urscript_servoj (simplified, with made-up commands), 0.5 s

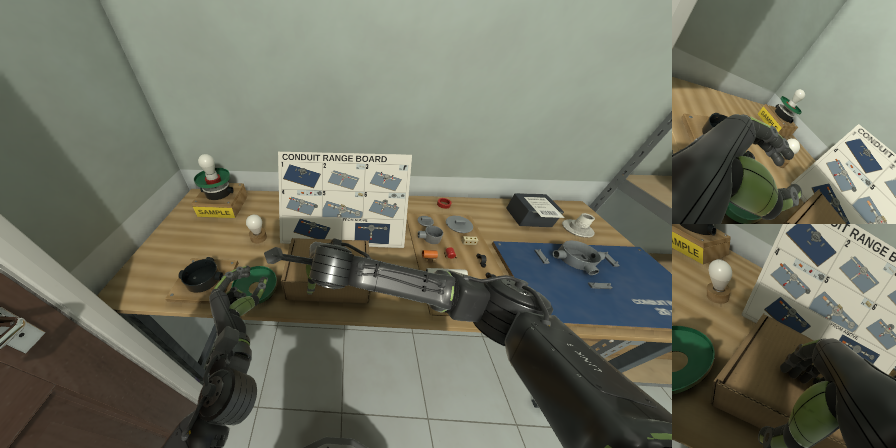R joints 61 12 -78 101 24 -84 87, 479 81 923, 5 23 -97, 100 -1 5, 69, tips 15 5 124, 21 88 125, 4 89 125, -12 89 121, -27 88 109. L joints -20 20 -23 133 -62 -52 143, 421 202 983, 93 -33 -18, -36 -92 -14, 29, tips 15 -25 124, 23 -69 125, 7 -69 125, -10 -40 66, -21 -39 60. Torso joints 455. Base. Camera 105 5 1432, 75 3 -67, 5 -100 0
right: servoj([1.0655, 0.2037, -1.3689, 1.7641, 0.4248, -1.4589, 1.5247])
right: rq_move(73)
right: set_thumb([0.015, 0.005, 0.124])
right: set_index([0.021, 0.088, 0.125])
right: set_middle([0.004, 0.089, 0.125])
right: set_ring([-0.012, 0.089, 0.121])
right: set_little([-0.027, 0.088, 0.109])
left: servoj([-0.3426, 0.3486, -0.4087, 2.3249, -1.0877, -0.9127, 2.5025])
left: rq_move(178)
left: set_thumb([0.015, -0.025, 0.124])
left: set_index([0.023, -0.069, 0.125])
left: set_middle([0.007, -0.069, 0.125])
left: set_ring([-0.010, -0.040, 0.066])
left: set_little([-0.021, -0.039, 0.060])
set_torso([0.455])
set_base([0.000, 0.000, 0.0000])

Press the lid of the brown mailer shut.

right: servoj([1.0536, 0.2057, -1.3740, 1.7567, 0.4150, -1.4459, 1.5264])
right: rq_move(78)
right: set_middle([0.003, 0.085, 0.126])
right: set_ring([-0.013, 0.089, 0.121])
right: set_little([-0.027, 0.090, 0.109])
left: servoj([-0.3417, 0.3486, -0.4087, 2.3247, -1.0867, -0.9130, 2.5018])
left: set_thumb([0.015, -0.024, 0.124])
left: set_ring([-0.010, -0.040, 0.065])
left: set_little([-0.022, -0.040, 0.059])
